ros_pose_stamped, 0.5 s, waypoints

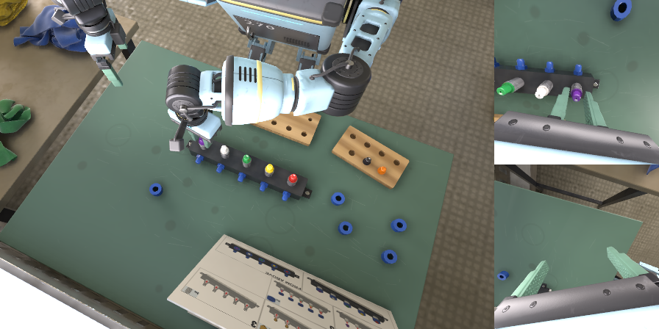R 421 -335 991, 0 0 -100, -93 -37 0, 110. L 532 -72 929, 0 1 -100, -23 -97 -1, 28. Base. Camera 819 156 1628, -34 -13 -93, -32 95 -1
right_pose: {position: {x: 0.4208, y: -0.3346, z: 0.9913}, orientation: {x: -0.826, y: 0.563, z: 0.000, w: 0.001}}
right_gripper: {position: 0.1100}
left_pose: {position: {x: 0.5320, y: -0.0720, z: 0.9287}, orientation: {x: -0.993, y: 0.116, z: -0.002, w: 0.003}}
left_gripper: {position: 0.0278}
base: {forward: 0.0000, left: 0.0000, turn_left: 0.000}

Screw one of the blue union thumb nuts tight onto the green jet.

right_pose: {position: {x: 0.4205, y: -0.3347, z: 0.9915}, orientation: {x: -0.826, y: 0.563, z: 0.000, w: 0.001}}
left_pose: {position: {x: 0.5333, y: -0.0490, z: 0.9631}, orientation: {x: -0.996, y: 0.086, z: -0.001, w: 0.002}}
left_gripper: {position: 0.0458}
